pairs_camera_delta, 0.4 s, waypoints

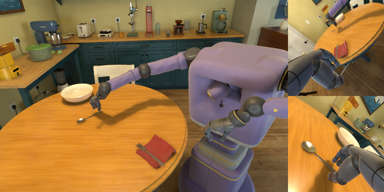R -305 78 1177, 0 85 52, -72 -36 59, 28, tips 17 19 106, 26 62 107, 7 62 107. L 295 171 741, 4 87 49, 95 11 -29, 28, tips 17 -18 105, 26 -62 106, 7 -62 106. Camera 699, -4 -87 -49

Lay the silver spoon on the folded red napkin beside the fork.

R: position x=-15 y=-4 z=+15 rotation rx=+0.5 ry=+3.4 rz=+2.0 thumb thumb_x=+0 thumb_y=-1 thumb_z=+0 index index_x=+0 index_y=+0 index_z=+0 middle middle_x=+0 middle_y=+0 middle_z=+0 | L: position x=+1 y=+0 z=+0 rotation rx=+0.0 ry=+0.4 rz=+0.3 grip=-1 thumb thumb_x=+0 thumb_y=+0 thumb_z=+0 middle middle_x=+0 middle_y=+0 middle_z=+0
